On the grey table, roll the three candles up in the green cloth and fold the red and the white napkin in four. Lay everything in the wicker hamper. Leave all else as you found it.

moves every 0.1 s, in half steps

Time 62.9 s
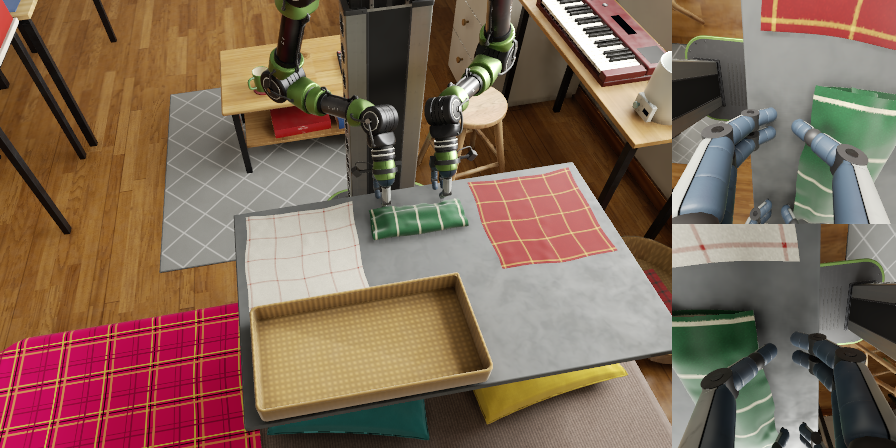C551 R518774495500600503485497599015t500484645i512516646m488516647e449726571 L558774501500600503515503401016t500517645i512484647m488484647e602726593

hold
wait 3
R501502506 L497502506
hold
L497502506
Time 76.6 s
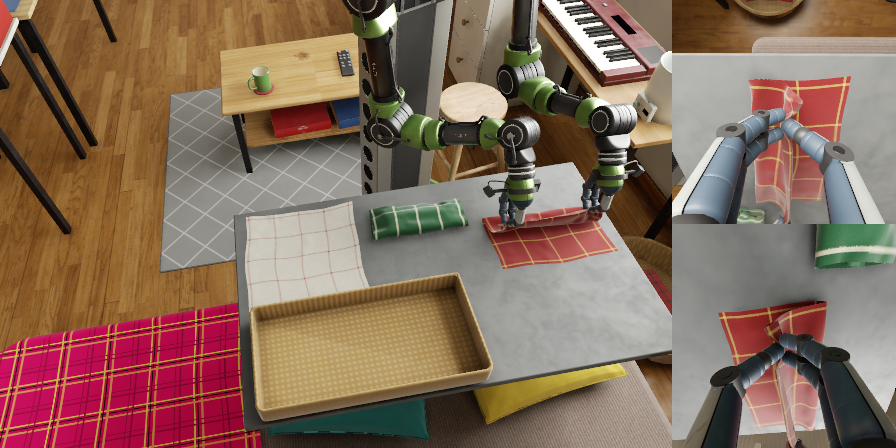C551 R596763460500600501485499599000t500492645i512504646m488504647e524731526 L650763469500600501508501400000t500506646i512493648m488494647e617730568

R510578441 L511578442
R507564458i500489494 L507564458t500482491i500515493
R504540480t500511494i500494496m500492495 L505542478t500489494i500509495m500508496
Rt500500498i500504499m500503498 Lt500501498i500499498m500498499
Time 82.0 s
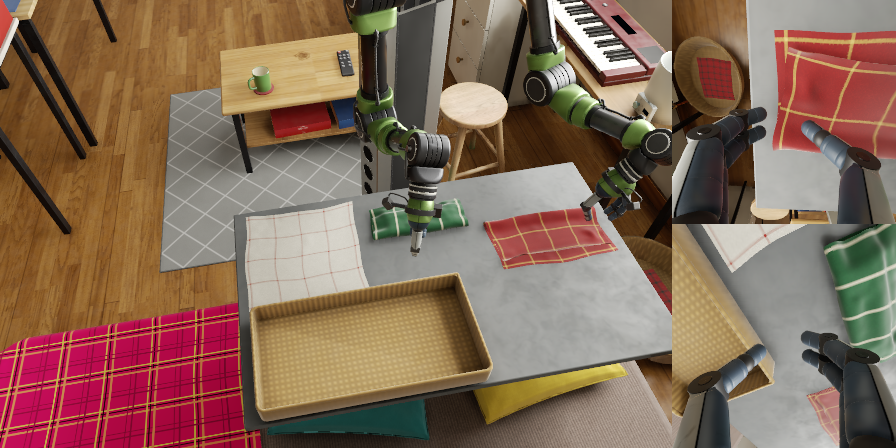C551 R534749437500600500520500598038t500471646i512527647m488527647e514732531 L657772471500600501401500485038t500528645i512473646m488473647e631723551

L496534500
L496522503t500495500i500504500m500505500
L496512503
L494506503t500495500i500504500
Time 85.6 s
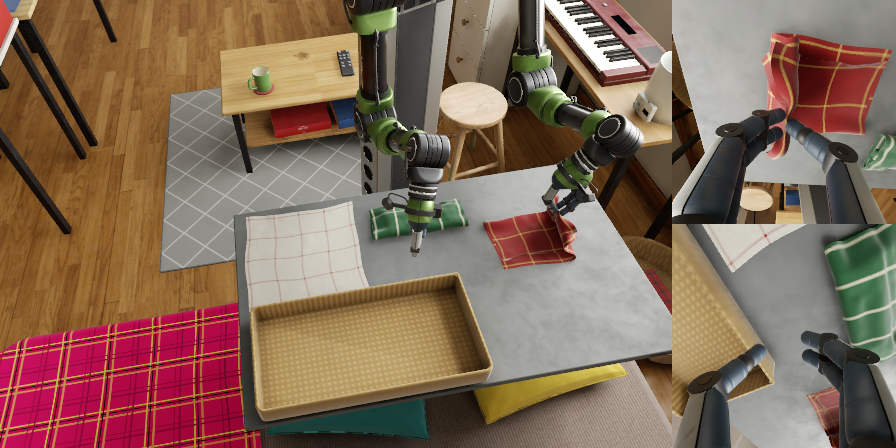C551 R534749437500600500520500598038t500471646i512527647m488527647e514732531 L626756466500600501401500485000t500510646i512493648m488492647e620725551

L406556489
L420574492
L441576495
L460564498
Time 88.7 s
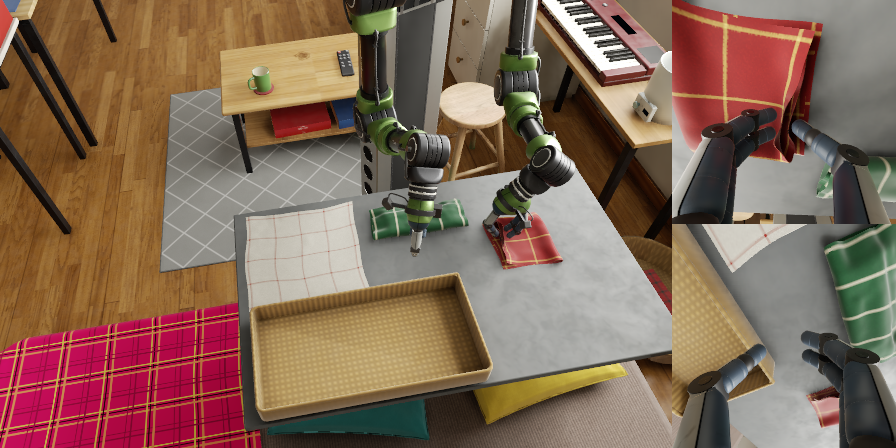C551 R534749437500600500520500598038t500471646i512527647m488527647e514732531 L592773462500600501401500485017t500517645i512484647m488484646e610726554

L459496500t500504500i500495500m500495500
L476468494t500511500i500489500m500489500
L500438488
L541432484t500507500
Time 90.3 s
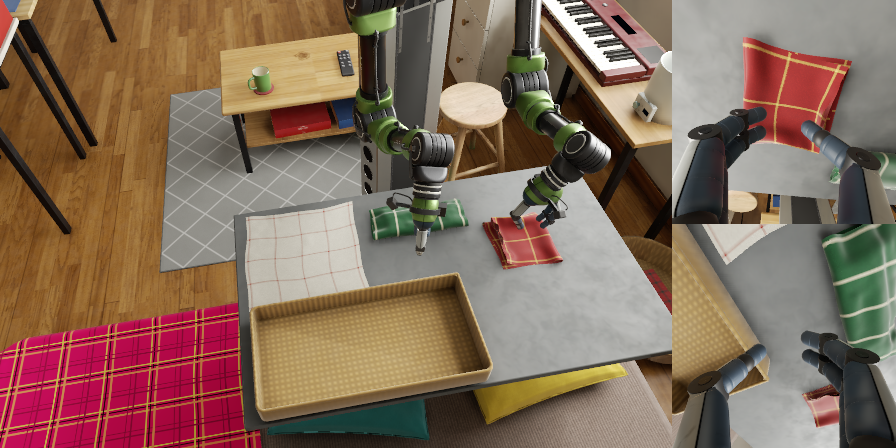C551 R539750440500600500516500599038t500471646i512527647m488527647e514732532 L610762460501600502403502475038t500528645i512473647m488473646e615725551

R623524588501470498500 L583510614507430492500
R616524596501468498500 L579504621506426494500
R609526601501468498500 L570504625506424494500
R602526609501468498500 L563502631503424495500
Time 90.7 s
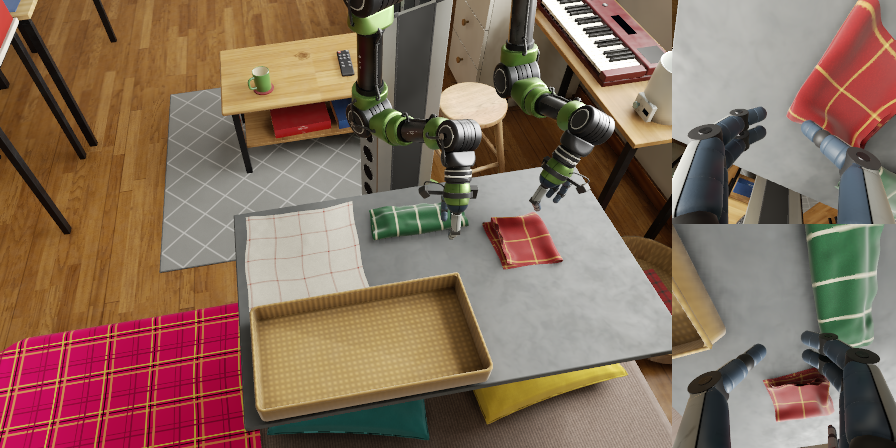C551 R558754454500600500498500600038t500471646i512527647m488527647e510732538 L623763480503600506422506438038t500528645i512473647m488473646e614731571

R597526615501466498500 L558502635502422496500
R587524623501466498500 L553502641499420497500
R580524629501464498500 L547502642497418496500
R570524634500464500500 L537502644495418497500
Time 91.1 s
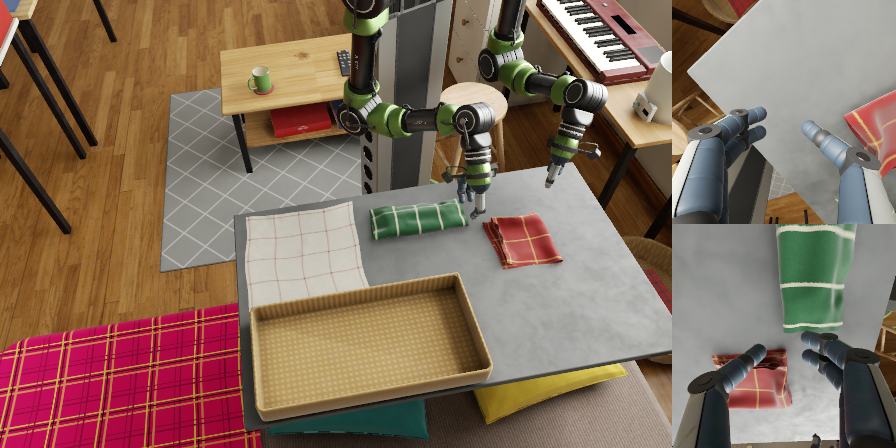C551 R573758474500600500479500598038t500471646i512527647m488527647e503731540 L632763502501600507457507410038t500528645i512473647m488473646e607732593

R561526638500464500500 L530502644494418499500
R549524643500462500500 L524504643489418499500
R537524639500464500500 L518504633489422499500
R524516602503474499500 L513502596492444498500
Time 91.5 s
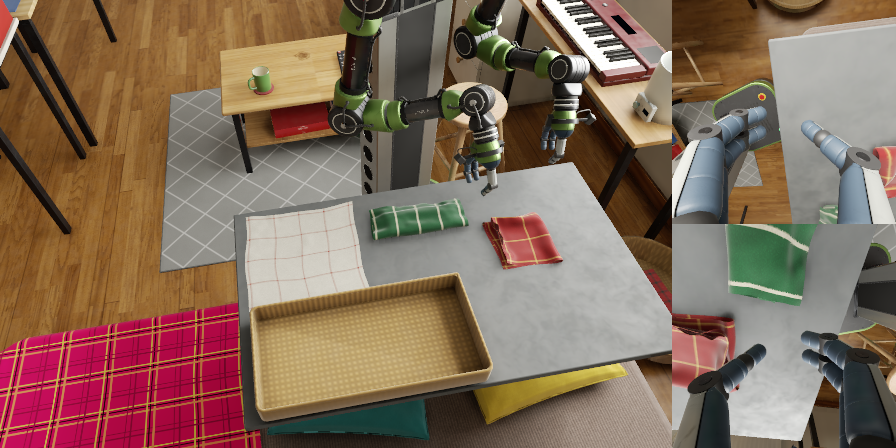C551 R581761493500600499462501592038t500471646i512527647m488527647e496730538 L636763522499600503498503400038t500528645i512473647m488473646e591725616

R512510557503486499500 L508502552496470498500
hold
L506504506501498498500
L504504505
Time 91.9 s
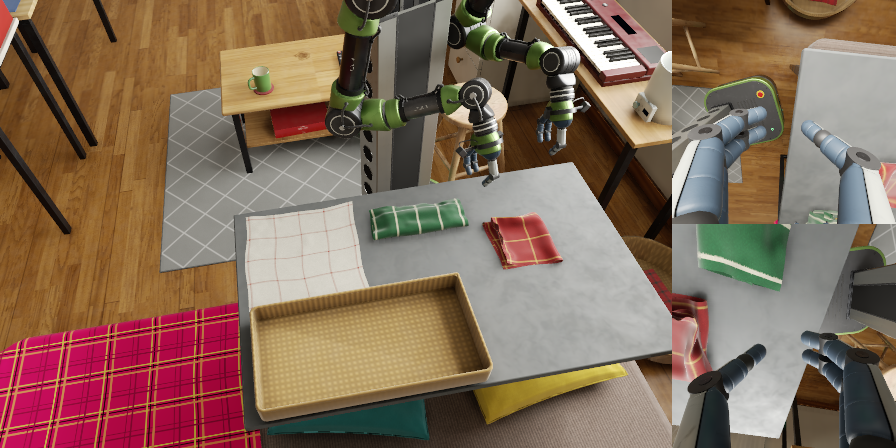C551 R583763503500600500454500589038t500471646i512527647m488527647e494730536 L637763531500600500517500401038t500528645i512473647m488473646e585722621

hold
hold
B500498499
B498493497
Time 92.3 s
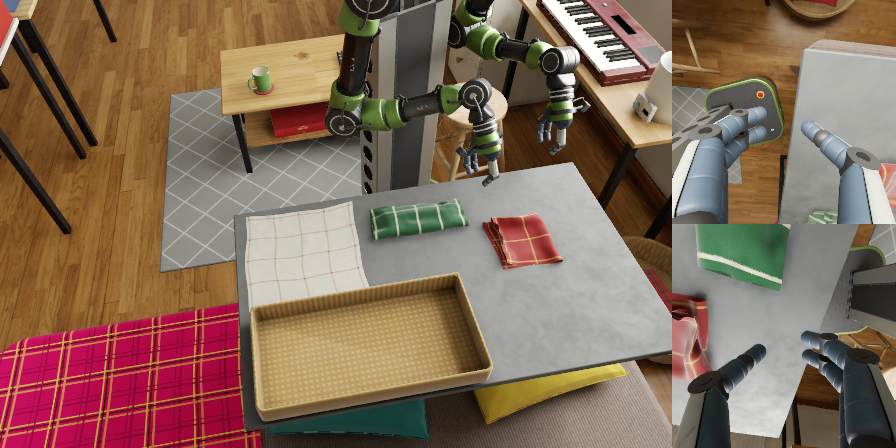C551 R583763503500600500454500589038t500471646i512527647m488527647e494730536 L637763531500600500517500401038t500528645i512473647m488473646e585722621

B496485494
B494476491
B493467488
B491460485
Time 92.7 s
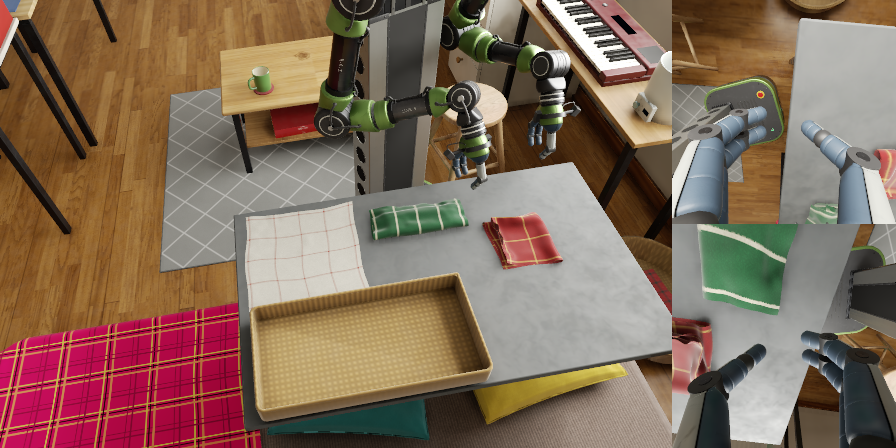C551 R573763500500600500456500590038t500471646i512527647m488527647e484730535 L627763527500600500514500401038t500528645i512473647m488473646e578722618

L501502503 B489453482
B487447480
B486441478
B484437476
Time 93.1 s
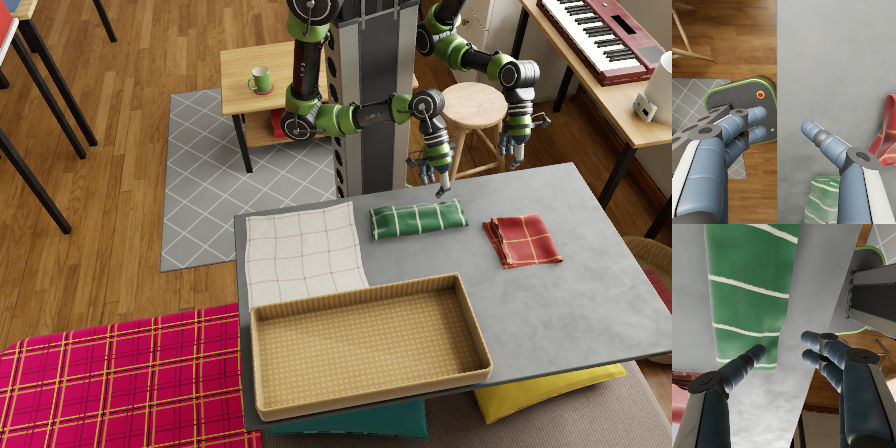C551 R548763493500600500461500592038t500471646i512527647m488527647e461730534 L603763517500600500509500400038t500528645i512473647m488473646e559722611

B483433474
B482430473
L502502505 B483428472
B482427472
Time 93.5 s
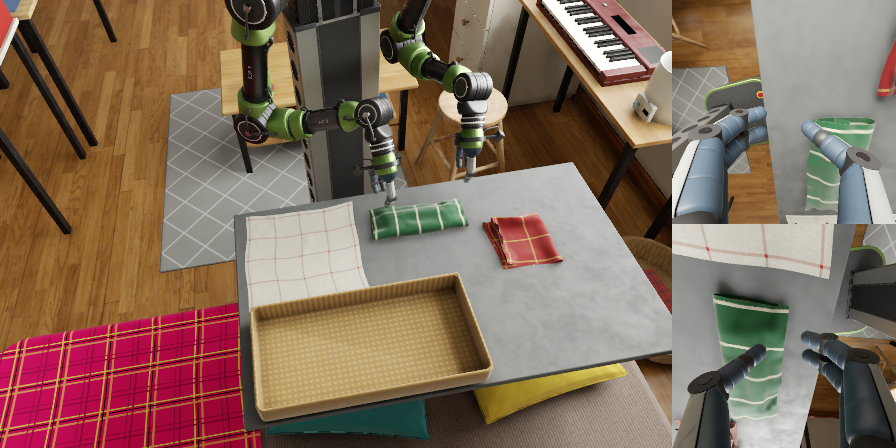C551 R513763486500600500468500595038t500471646i512527647m488527647e430730533 L570763506500600500501500400038t500528645i512473647m488473646e533722603

B482427472
B482428473
B483431473
B484434474
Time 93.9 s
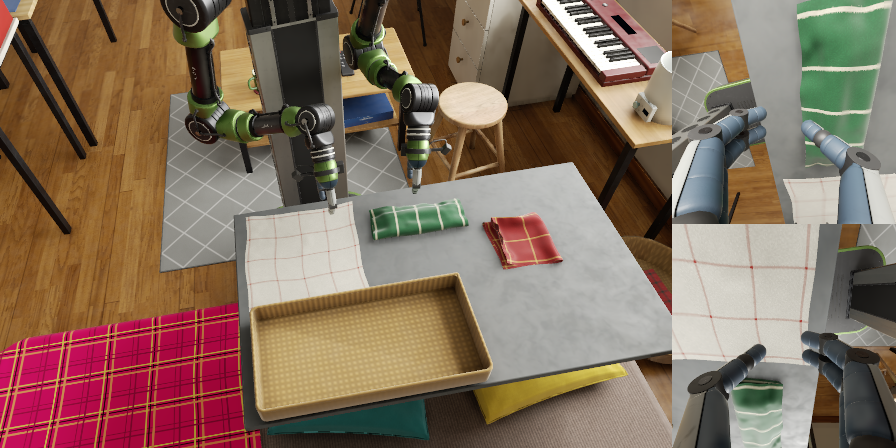C551 R477763482500600500475500597038t500471646i512527647m488527647e398730535 L535762497500600500494500400038t500528645i512473647m488473646e506722597

B484438475
B484443477
B485449479
B488455482
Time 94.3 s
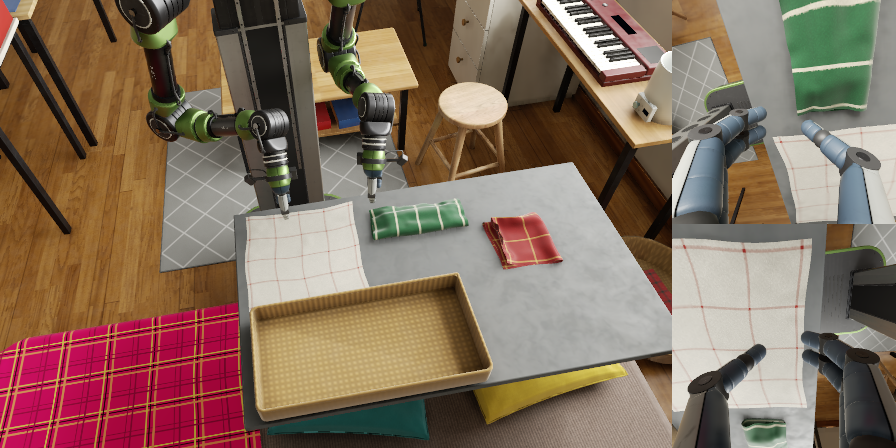C551 R448763480500600500482500598038t500471646i512527647m488527647e369729541 L508763491500600501487501401038t500528645i512473647m488473646e484721596

B491462486
B494469490
L506506499500500502500 B497478492
L506506499 B499487495
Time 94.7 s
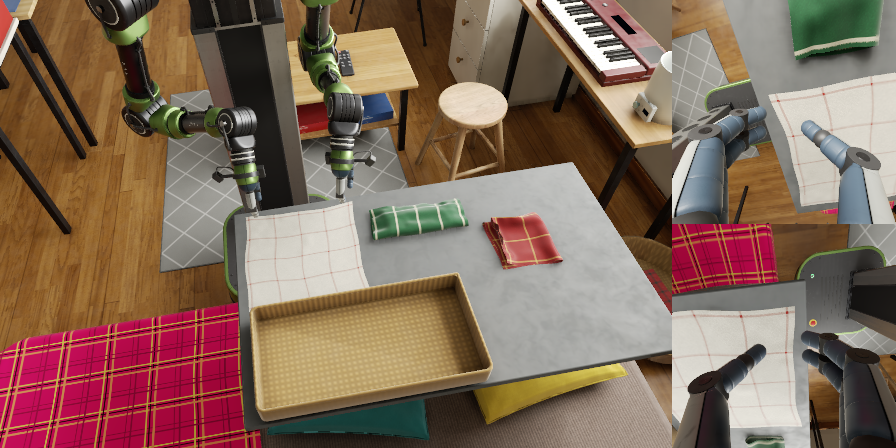C551 R430763481501600500485500599038t500471646i512527647m488527647e354729544 L490762491501600500484500401038t500528645i512473647m488473646e472721596

hold
R505502507
hold
hold
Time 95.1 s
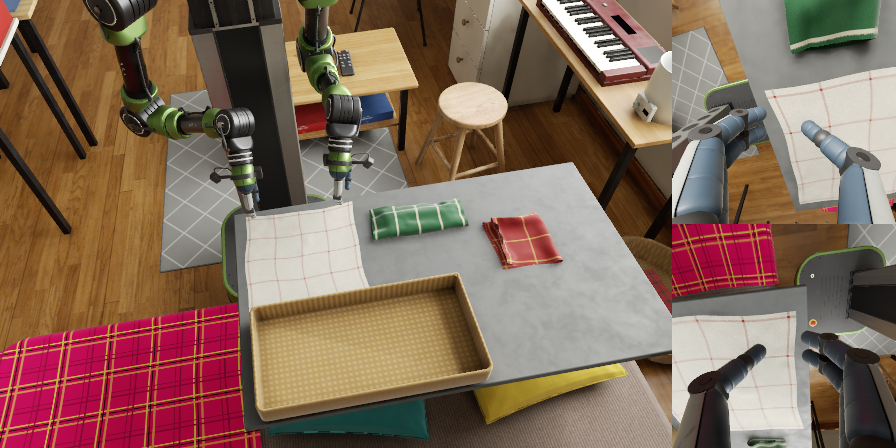C551 R429763481500600500485500599038t500471646i512527647m488527647e353729544 L490762490500600500483500401038t500528645i512473647m488473646e471720595

hold
R498506502 L498504502
R505528505 L495528503500496500500
R515554507 L493556503500494500500
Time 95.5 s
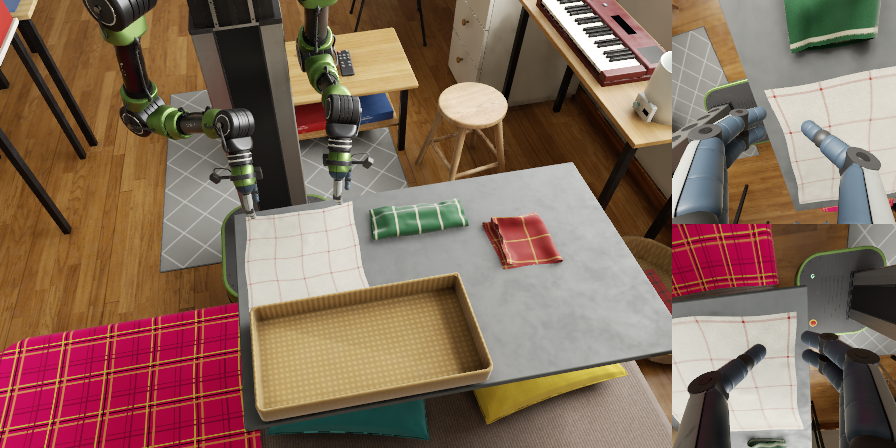C551 R429763481500600500485500599038t500471646i512527647m488527647e353729544 L489762490500600500483500401038t500528645i512473647m488473646e471720595

R519568509 L491572505500494500500
R517566509 L493568505
R509550508 L495550503
R503536507t500505500i500495500m500495500 L495536503t500496500i500505500m500504500
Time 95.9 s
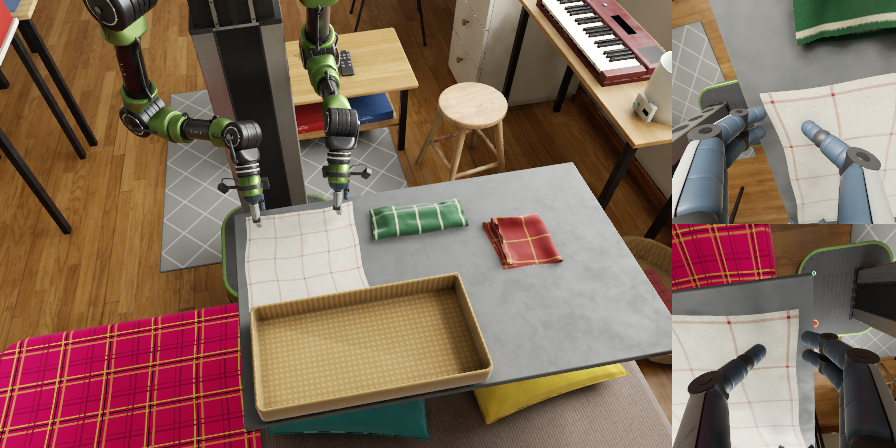C551 R432774482500600500485500599038t500471646i512527647m488527647e353729544 L488774490500600500486500401038t500528645i512473647m488473646e472720597

R502520502t500506500m500494500 L498520500m500505500
R502512498i500495500 L498512500t500495500i500506500
R503506496t500506500i500495500m500494500 L499506496t500495500i500505500m500505500
R501506494t500506500i500495500m500494500 L499506494500498500500i500505500m500505500
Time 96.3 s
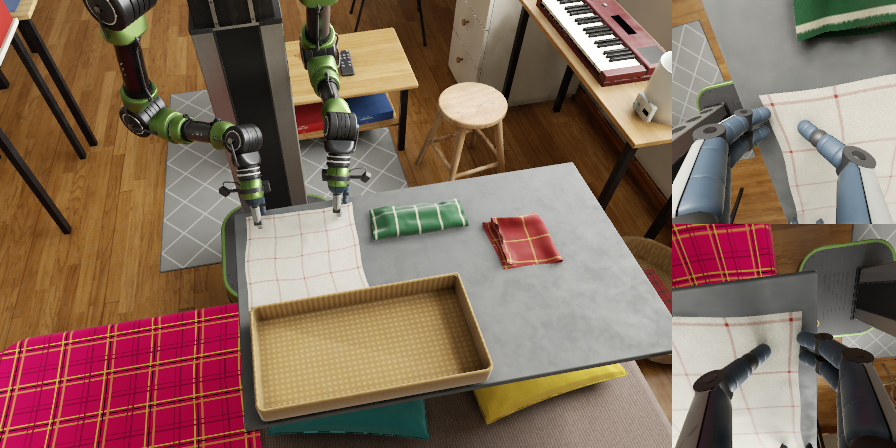C551 R432776481500600500485500599028t500477646i512522647m488523647e353729544 L488776490500600500486500401028t500523645i512478647m488478646e473720597

R501506494t500506500i500495500 L499506492t500495500i500505500
R501506494t500506500i500494500m500494500 L499506494t500496500i500505500m500505500
R501506496t500506500i500495500m500494500 L499506494t500496500i500505500m500505500
R501506496t500506500i500495500m500494500 L499506496t500496500
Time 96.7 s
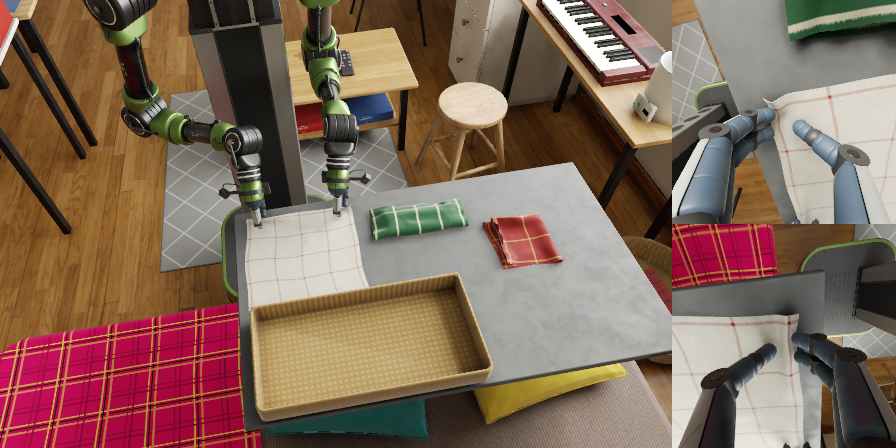C551 R432776479500600500485500599015t500484646i512516647m488517647e354730544 L488776488500600500487500401017t500518645i512483646m488483646e474721595

R501508496t500506500i500494500m500494500 L497506495t500496500i500504500m500505500
R501508496t500506500i500494500m500494500 L497506495t500496500i500504500m500505500
R501508496t500506500i500494500m500494500 L497506493i500504500m500505500
R501508496t500506500i500494500m500494500 L499506494t500497501i500504501m500505500
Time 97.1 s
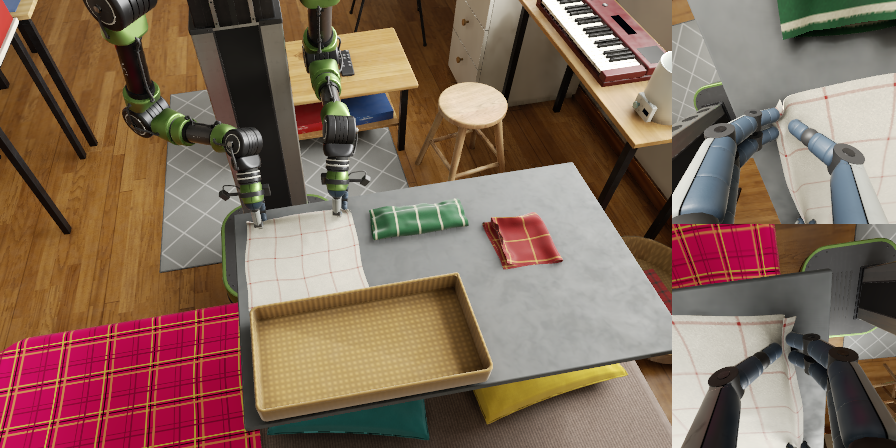C551 R433776478501600499485501599005t500489646i512510647m488511647e355730543 L487776487500600500487500401009t500513645i512487646m488488647e475721594

R501508496t500506500i500494500m500494500 L499506494t500497501i500504501m500505500
R501508496t500506500i500494500m500494500 L499506494t500497501i500504501m500505500
Rt500501499i500493499m500493499 Lt500496500i500505500m500505500
R500508502i500496499m500491499 L500506502t500495500i500505500m500505500
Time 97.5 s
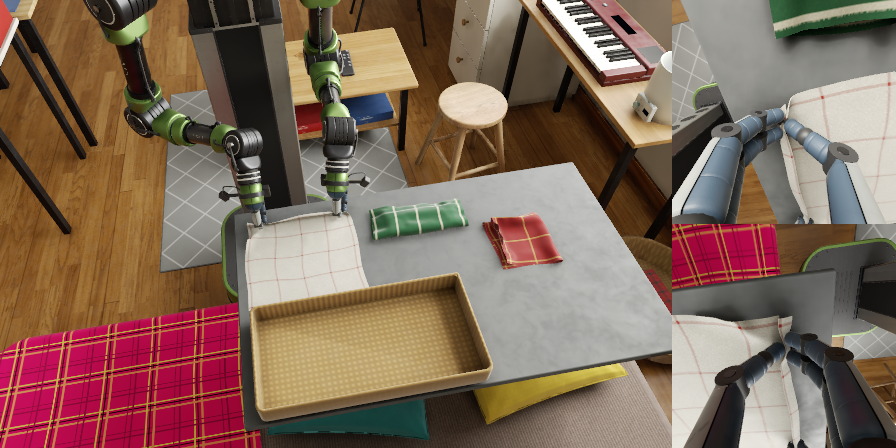C551 R433775477500600500485500599000t500492647i512509648m488509648e356730543 L487776485500600500487500401000t500509645i512492647m488493647e475722593

R498506514t500508497i500493497m500493497 L499502516t500495500i500505500m500506500
R497498532t500515494i500489495m500490495 L499494532t500495500i500505500m500506499
R494484548t500521490i500485493m500487493 L498482548t500500499i500506500m500506499
R493470556t500521489m500485492 L497470552t500492497i500505498m500508497
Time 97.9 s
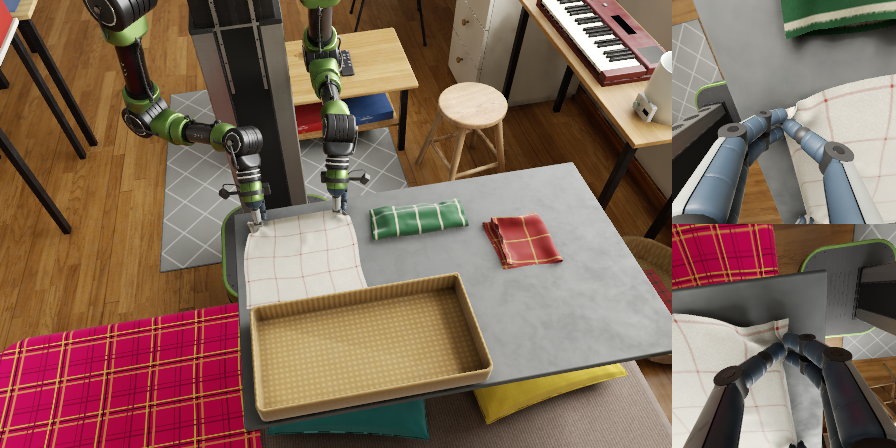C551 R432775480500600500486500599000t500493646i512506647m488507648e354730544 L487774488500600500487500401000t500508647i512496648m488494648e474720596

R497456528t500519490 L500458526t500486493i500510495m500513494
R502456490 L502456490t500480490i500513493m500516492
R508458455 L508460455
R511464437 L511466437i500510495
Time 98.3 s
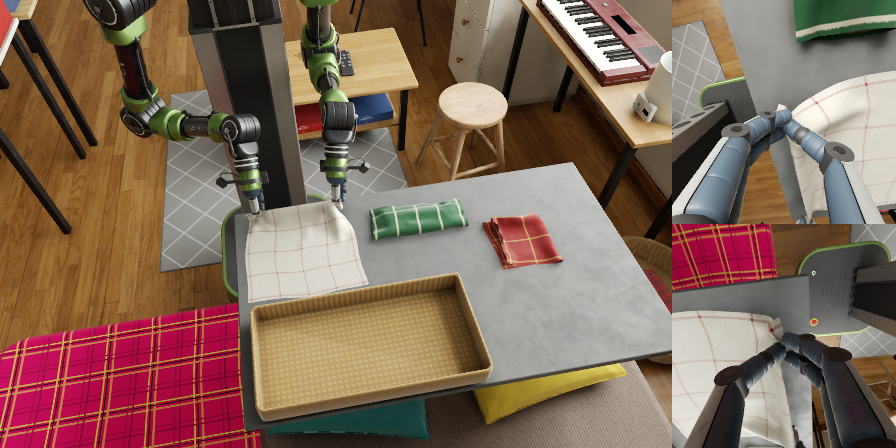C551 R432767481500600500485500599000t500494646i512506647m488506647e355730543 L487767489500600500487500401000t500507646i512501645m488495648e474720596

R511468433 L512468431
R509470437 L509470435m500516492
R505480456 L505480456
hold
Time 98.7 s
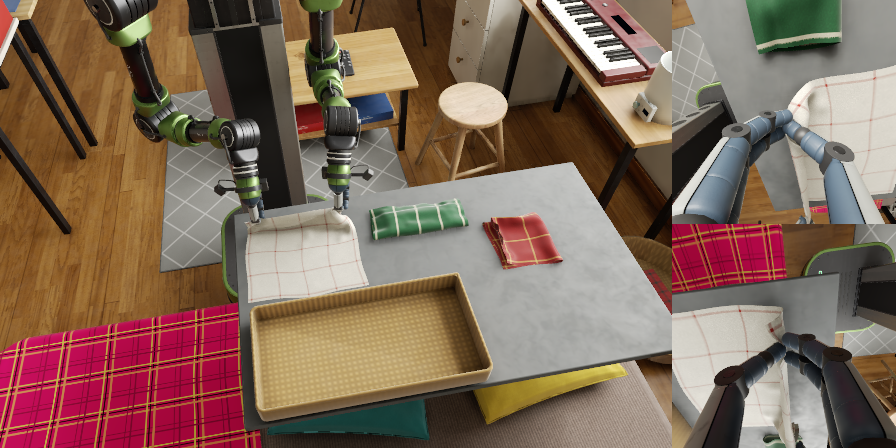C551 R434762470500600500485500599000t500494646i512506647m488506647e363731540 L489762479500600500487500401000t500506646i512501645m488495648e476726583

L501500496
hold
hold
hold
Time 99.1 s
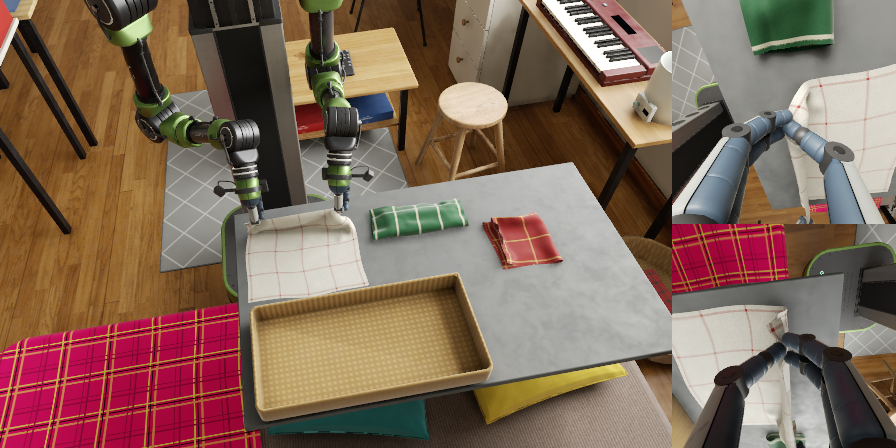C551 R434762468500600500485500599000t500494646i512506647m488506647e364731540 L489761477500600500487500401000t500506646i512501645m488495648e477727582

hold
hold
R501484480 L499486480
R504468454 L498470451
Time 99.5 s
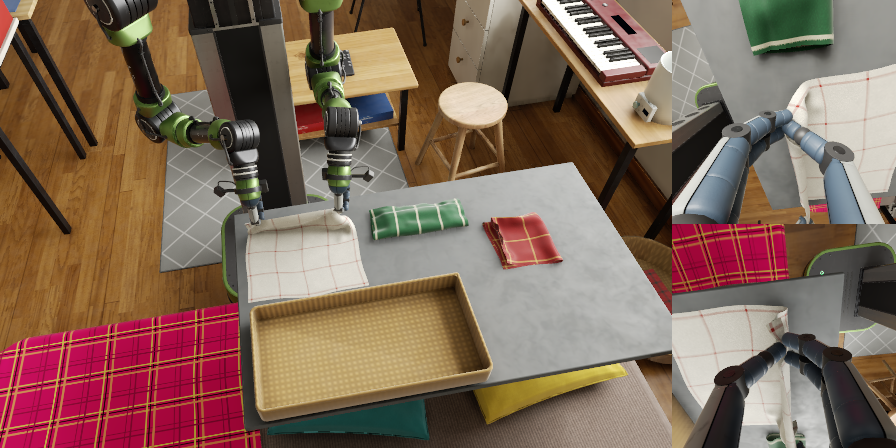C551 R434761468500600500485500599000t500494646i512506647m488506647e364731539 L489761477500600500487500401000t500506646i512501645m488495648e477727581

R506460418 L500462415
R509472396 L504472393
R513502387 L507500384
R515536389 L511532386
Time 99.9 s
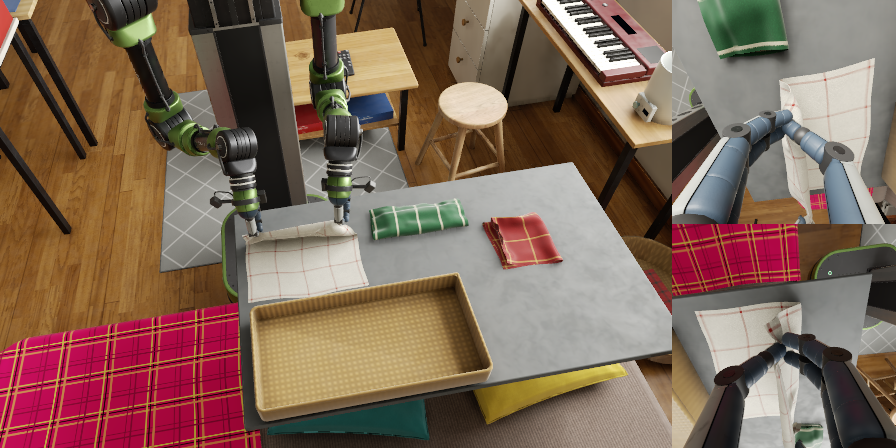C551 R435756452500600500485500599000t500494646i512506647m488506647e375732531 L490756460500600500487500401000t500506646i512501645m488495648e480731563

R513566399 L511566398
R511582413 L511584413
R509582433 L509584433
R508570453m500486493 L508570453t500483491i500508495m500516492
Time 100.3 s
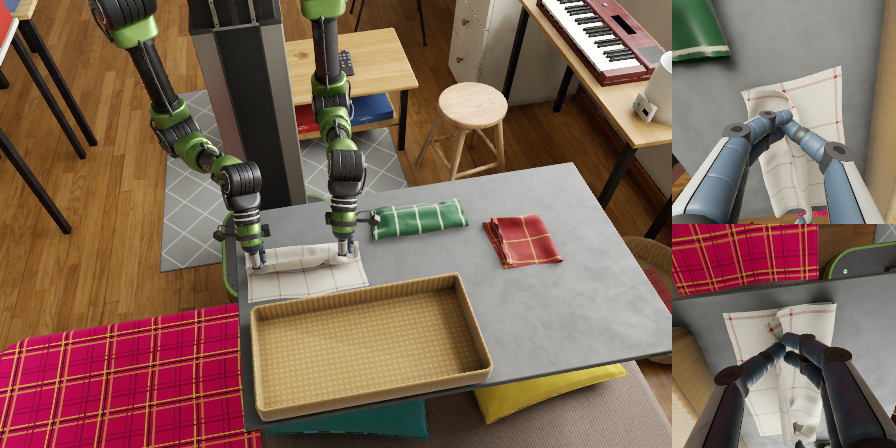C551 R438768436500600501485499599000t500494646i512506647m488506647e381731523 L492768444500600501487501401000t500506646i512501645m488495648e482732549

R504546476t500512493i500491495m500492495 L504546474t500489494i500502497m500510494
R501524492t500499498i500502498m500502498 Lt500502498i500492500m500498497
Rt500490499i500509499m500509499 Lt500510500i500487501m500491499
Rt500489500i500510500m500510500 Lt500512501i500486502m500490499
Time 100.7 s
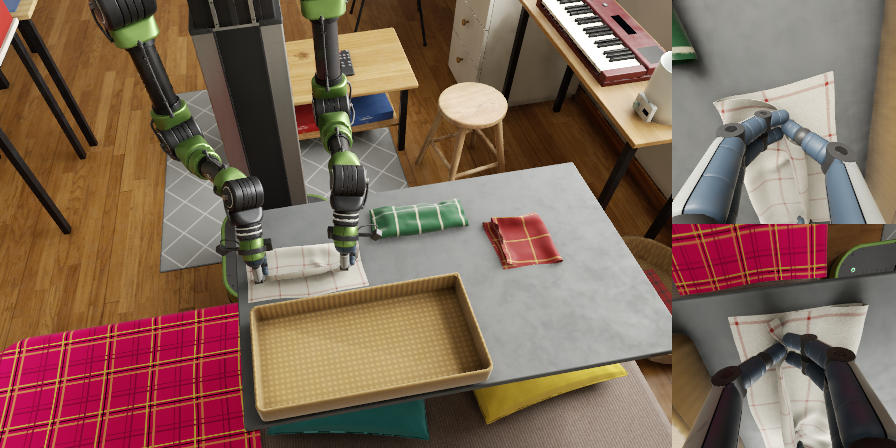C551 R438773433500600500486500599000t500492645i512508646m488508646e382731522 L492773440500600500487500401000t500507644i512495645m488493646e482732547

Rt500489501i500509501m500509501 Lt500511502m500490501
Rt500495501i500504501m500504501 Lt500505501m500495500
Rt500499500i500501500
L499502504
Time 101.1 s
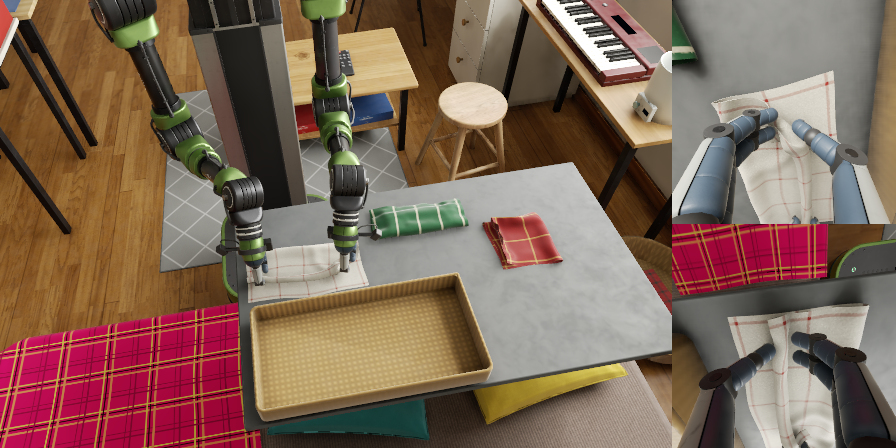C551 R438774433500600500486500599017t500482645i512516647m488516647e382731522 L492773440500600500487500401016t500517646i512485647m488484647e482732547

hold
R499502506 L499504506
hold
R500504502 L500504502
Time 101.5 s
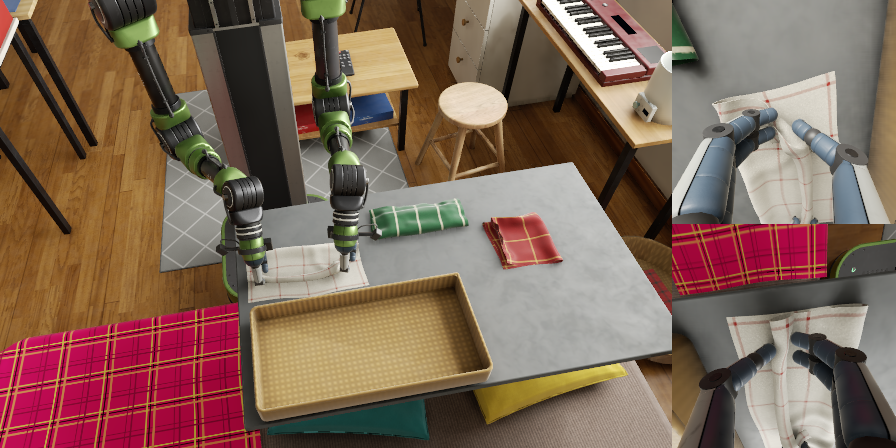C551 R438774433500600500485500599016t500483645i512516647m488516647e382731522 L492774441500600500487500401016t500517646i512485647m488484646e482732548

R502502486 L500502486
R505502468 L503500468
R508500455 L506500454
R508496453 L506496450
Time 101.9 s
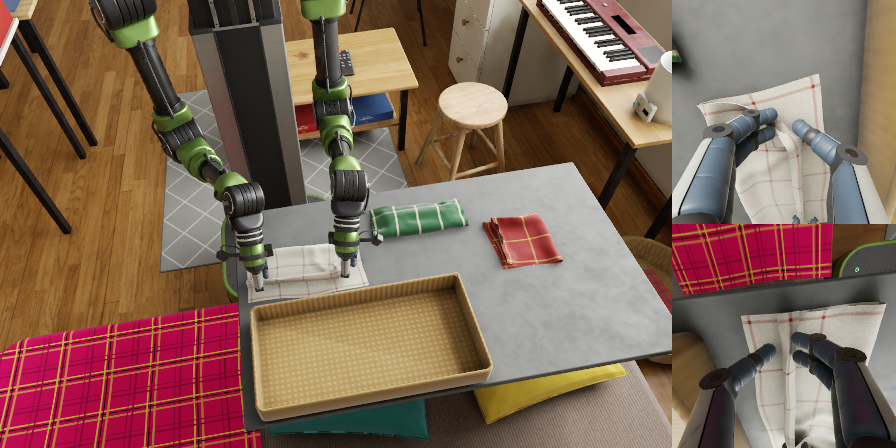C551 R439774427500600500485500599016t500483645i512516647m488516647e384730519 L493774436500600500487500401016t500517646i512484647m488484646e483732543

R505474470 L505476468
R501454494 L501454494
R495446530 L495446530
R491456553 L491456553
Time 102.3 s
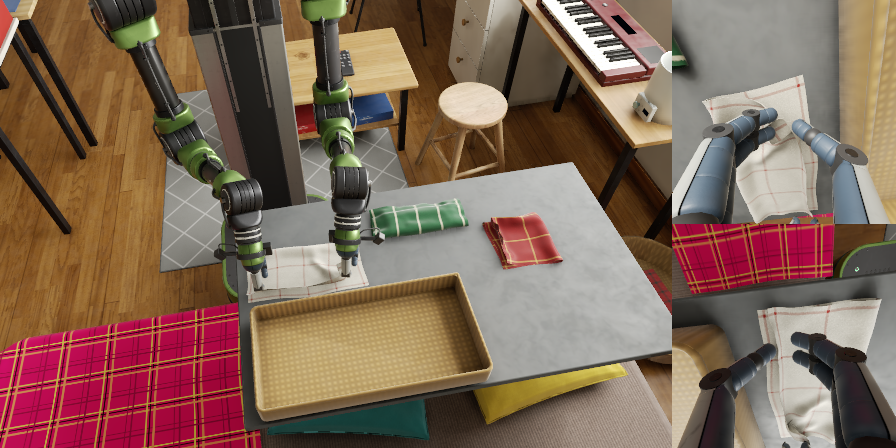C551 R439767426500600500485500599016t500483645i512516647m488516647e385730516 L493767435500600500487500401016t500517646i512484647m488484646e483731539

R492476549 L492476549
R495490530 L495490530
hold
hold
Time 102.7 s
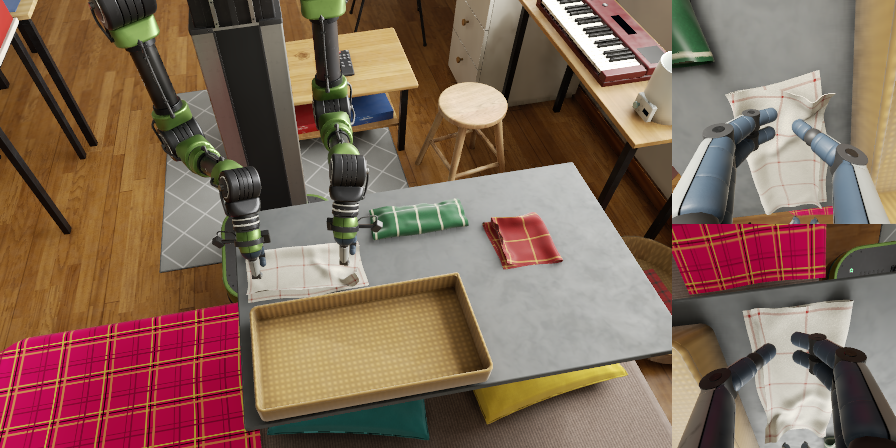C551 R438765431500600500485500599016t500483645i512516647m488516647e383731520 L493764439500600500487500401016t500517646i512484647m488484646e483732544

hold
hold
hold
L497502504
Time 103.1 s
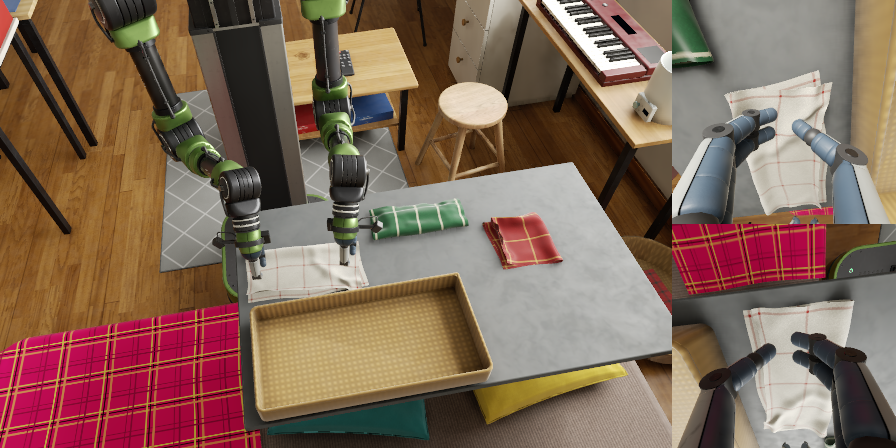C551 R438765431500600500485500599016t500483645i512516647m488516647e383731520 L493764439500600500487500401016t500517646i512484647m488484646e483732544

R497502504 L495502503
hold
hold
hold
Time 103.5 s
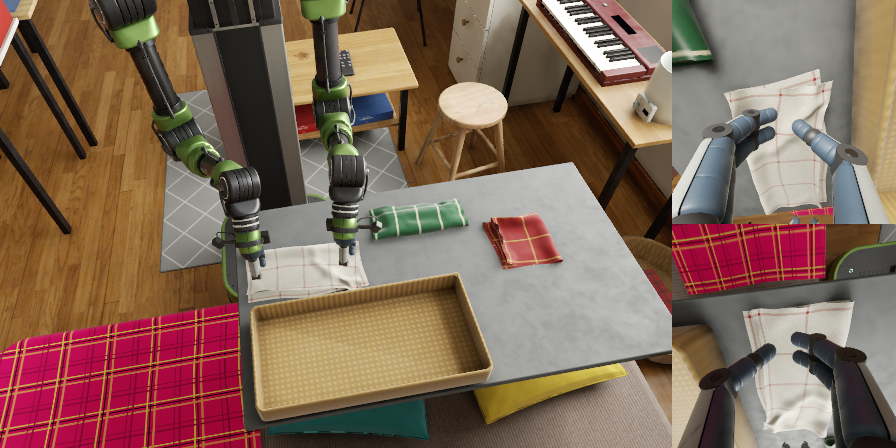C551 R438765431500600500485500599016t500483645i512516647m488516647e383731520 L492765439500600500487500401016t500517646i512484647m488484646e483732544

R451492490500512500500t500496500i500505500m500504500 L507504519509524495500t500504500i500496500m500496500
R402482477500524500500t500489500i500511500m500511500 L516508535517546493500t500511500i500489500m500489500
R359476470500534500500 L523508542522566491500i500489500
R346474474500538502500 L523504542521572495500
